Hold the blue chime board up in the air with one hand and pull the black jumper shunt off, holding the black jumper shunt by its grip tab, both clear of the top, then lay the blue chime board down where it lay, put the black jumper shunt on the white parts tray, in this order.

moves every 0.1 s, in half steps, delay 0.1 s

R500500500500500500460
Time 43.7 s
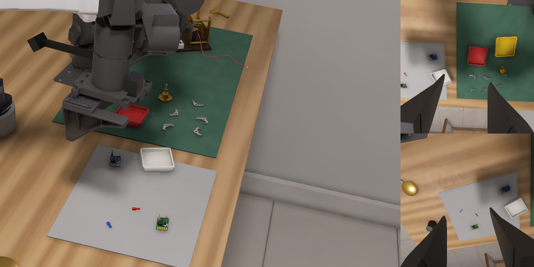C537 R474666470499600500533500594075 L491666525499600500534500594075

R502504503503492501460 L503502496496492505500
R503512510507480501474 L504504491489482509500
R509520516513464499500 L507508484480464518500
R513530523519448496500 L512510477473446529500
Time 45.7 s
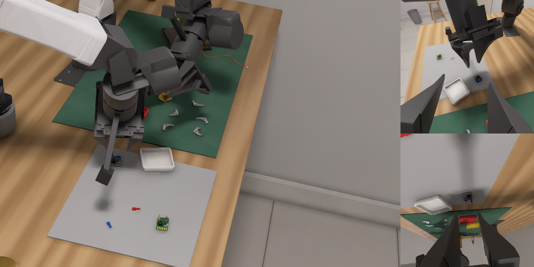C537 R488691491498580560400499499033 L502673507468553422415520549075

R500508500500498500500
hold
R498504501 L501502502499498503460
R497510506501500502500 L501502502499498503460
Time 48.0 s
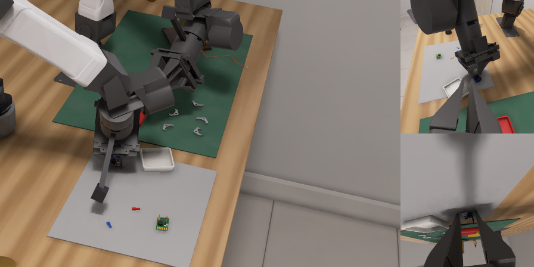C537 R487702495500578562400499501027 L501673507467553422415519548011

hold
R497502502500498500497
hold
R497502499498500501497
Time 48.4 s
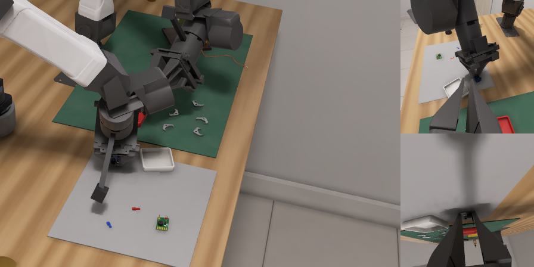C537 R487702495500578562400499501021 L501673507467553422415519548011

hold
hold
R501478502499502498490 L499506498
R507454505502510495490 L497512495503500501500
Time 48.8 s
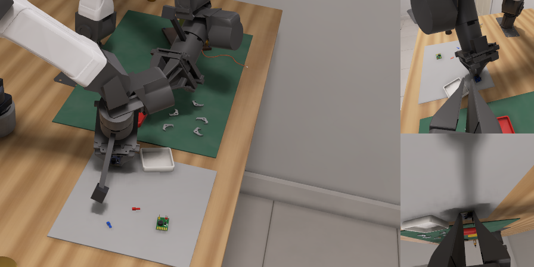C537 R487702495500578562400498501019 L501673507467553422415519549011

R523432508506528485491 L499518489504498503500
R535422510510548476500 L497520486
R545422511512562468500 L497520486504498503500
R547430510514564467500 L498518488
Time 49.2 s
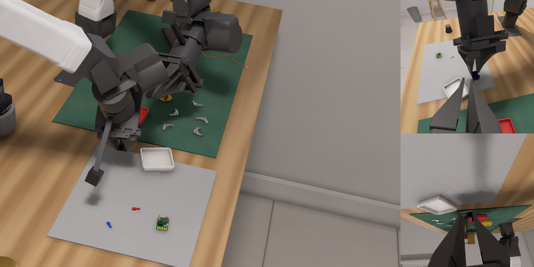C537 R491691497518576563402507520019 L501676506467553422414518548011

R541444507512554473500 L499514489503498501500
R531458506510540481500 L500512491
R518474504
R508486502503510494500 L499506498503500501500
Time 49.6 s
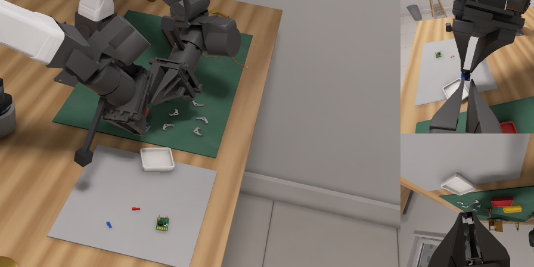C537 R498682498547567557415519549019 L501677504468554422414518547011

hold
hold
L494510494
L488516486500500500500
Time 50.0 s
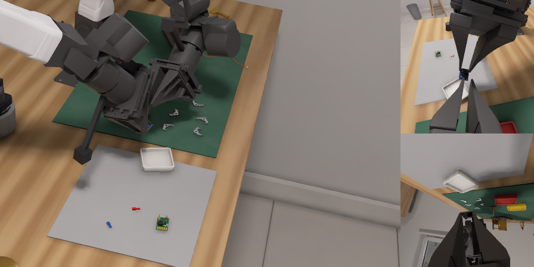C537 R498682498549566556416520551019 L501678504468554422414517548011

L485520481498500501500
L485520481498498501500
L488518482
L489516483
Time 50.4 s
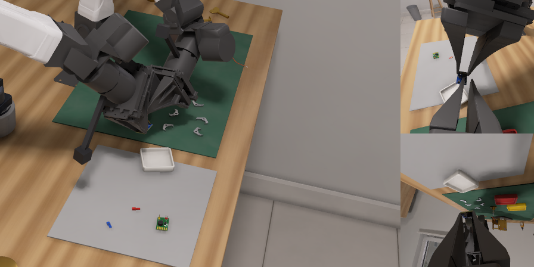C537 R498682498549566556416520551019 L499680501468553422413518547011

L493514488
L495512491
hold
hold
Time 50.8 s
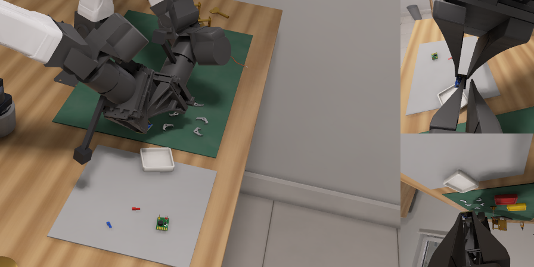C537 R498682498549566556416520551019 L498682499469553421413518547011

L498506501501500502500
hold
L497504499
L496502497
L499500498498500501500
L501500497
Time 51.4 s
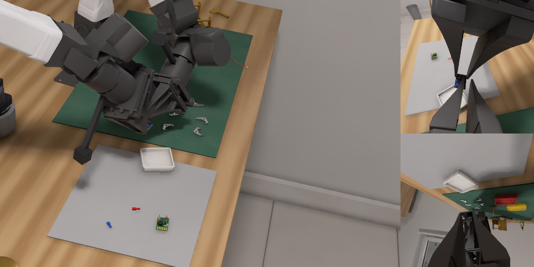C537 R498682498549566556416520551019 L498682499469553421413518547011

hold
L499500498
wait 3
L499498498498500501500
hold
hold
L499500498
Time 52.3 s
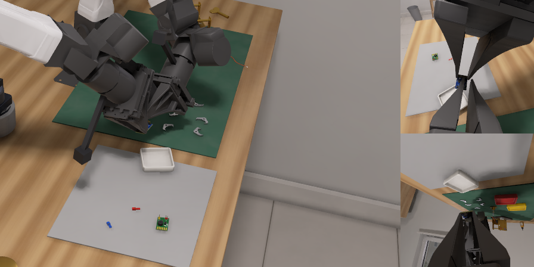C537 R498682498549566556416520551019 L498681498469553421413518546011

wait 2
L499500498498500501489
hold
L497500499
hold
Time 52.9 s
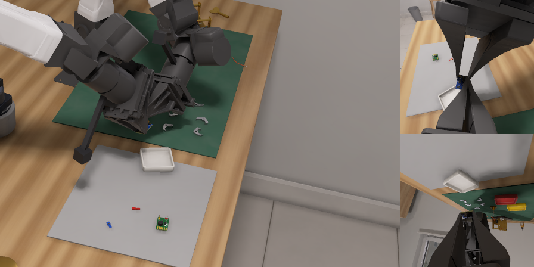C537 R498682498549566556416520551019 L498681498469552420413518546000

R499500503500500500500 L497498499
R500508500 L497490499
R500512500499500503500 L497484499500500500500
R500514500 L495478498
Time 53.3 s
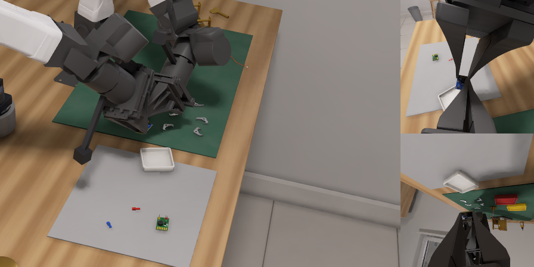C537 R498682497549566556416520551019 L498681498469553421413518546000

R502516499 L496470497
L496466497
R501520497 L495460498
R500524496 L493456499
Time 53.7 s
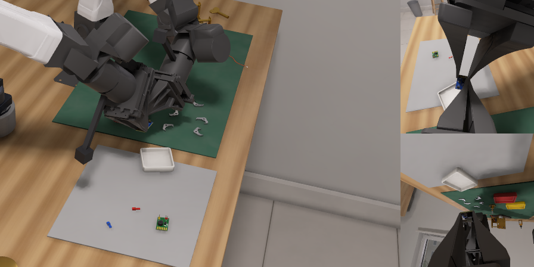C537 R498682498549565558416519550019 L498681499470555422412516545000

R500526491495502503500 L494452501489506497500
R498532488 L493450504
R497536486 L495450507
L495450512
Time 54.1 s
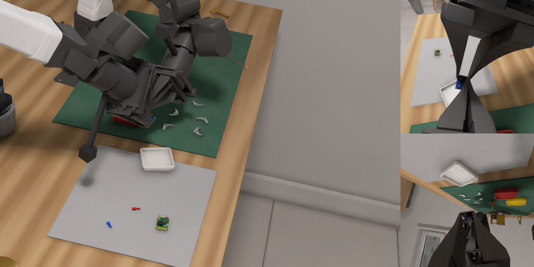C537 R500680500550562560416520550019 L499679501472557423412516544000

R491544480 L495452512
hold
hold
hold
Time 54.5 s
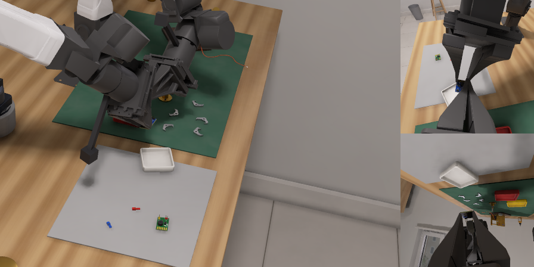C537 R500682500550563559416520550019 L499674503470554421413519546000

hold
R490522490495490507500 L504490507499500498500
R483526494495476512500 L509494511507500496500
R467536493493462520500 L510500513518502495500
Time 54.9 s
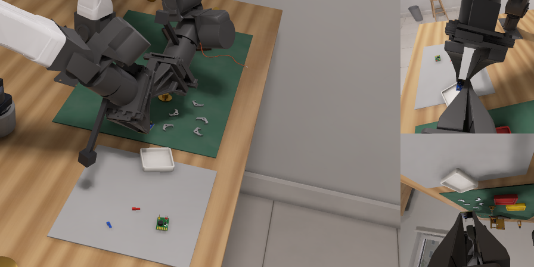C537 R498685499545566560413518545019 L500674504470555422413518546000

R457544492490452526500 L508506510526504493500
R455546489488446527500 L509510509534504490500
R457546485490448526500 L512514505535504489500
R465546487491456521500 L511516499537506489500
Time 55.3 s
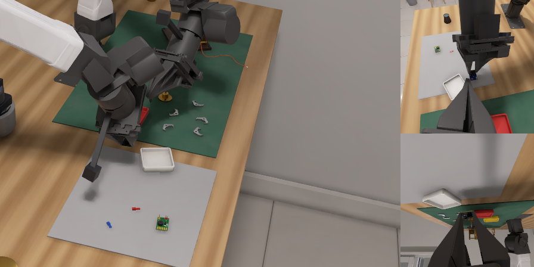C537 R491692497519575564402507520019 L501675505471567431415515550000

R474546490492466518500 L510520494537506489500
R483544494 L511520491534504488500
R490538494 L509520491528504489500
R495528496 L507516492522504490500
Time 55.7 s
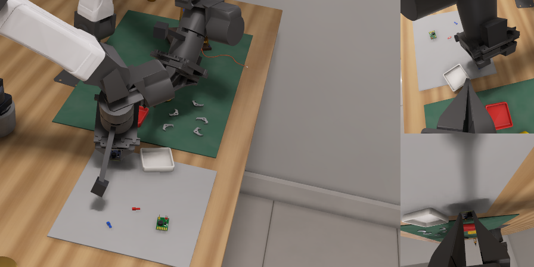C537 R487700496500578562400498502019 L503678504475581448417510555000

R496522497 L505512493515504494500
L503506494510502497500
L503504496
hold
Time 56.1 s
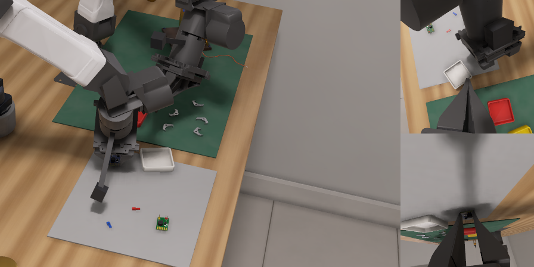C537 R487702495500578562400499502019 L503680503477586455418508557000

hold
R499510498499498503523 L499500498
hold
R495510498
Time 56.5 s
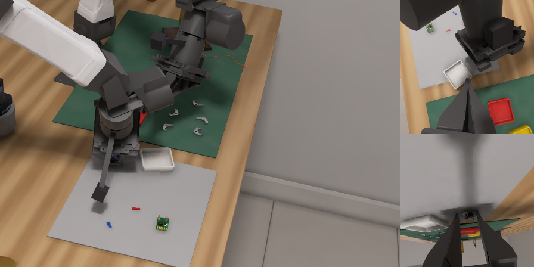C537 R488702495500578563400499501040 L503680503477586455418508557000

hold
R493506495
R492484493499500503500
R490458487501500502500
R489432467502500499500
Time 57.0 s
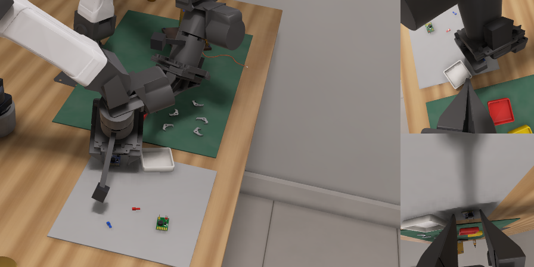C537 R487701495499578562400498501042 L503680503477586455418508557000

R488420442
R480428415
R471444395501502497500 L501502497503500498500
R473454385 L503514494514504492500
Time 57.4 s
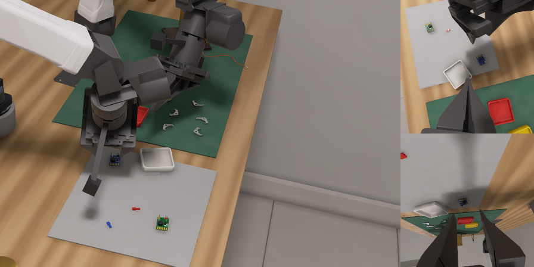C537 R484690484500578562400499501042 L503680503477587455418508557000

R476458383 L507528487525508484500
R478464391499500498500 L510540476542514472500
R481464405 L510548469553518464500
R487468427 L511554466560520460500
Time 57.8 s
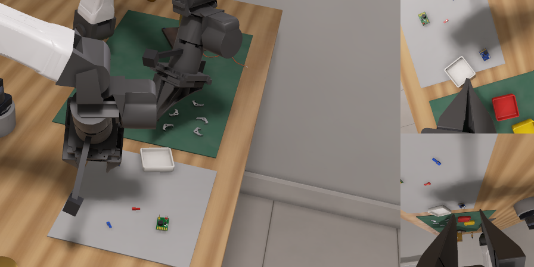C537 R480683464501579561400500502042 L504684501485595472423507563000

R492472449 L509560472560520460500
R496482472501502497500 L508556482550518466500
R500488488 L505548493536514475500
L503530496522508486500
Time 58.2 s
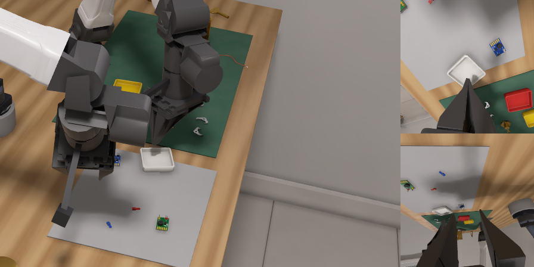C537 R478680456502579561400500503042 L506694496506600504431501573000

R502494499
hold
hold
L501512502
L501520506
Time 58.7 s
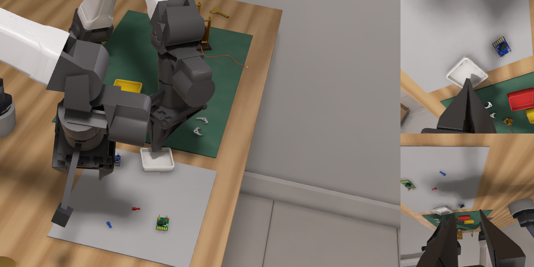C537 R478680455502579561400500503042 L507697496511599510433499574000

L499528507
L497530506
L499526503501500502500
L502522503
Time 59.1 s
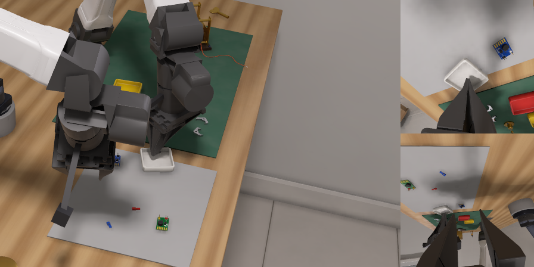C537 R478680455502579561400500503042 L506700497511599510433500574000

L501520502
L499518503
L501516502
hold
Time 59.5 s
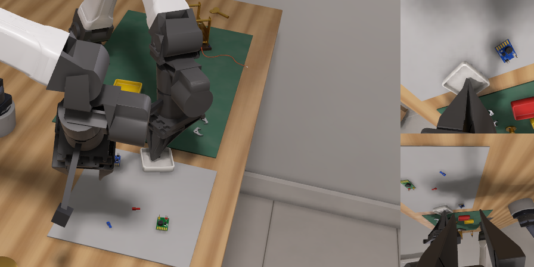C537 R478680455502579561400500503042 L507703497510599510433500574000

L501508502
hold
hold
L499508503501502502518
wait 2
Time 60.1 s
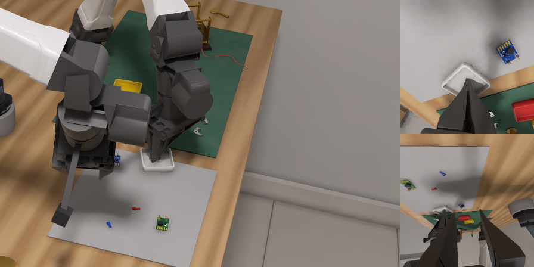C537 R478680455502579561400500503042 L507703497510599510433499574002

hold
L499492503500500500500
L497462504
L493432516
L484406532
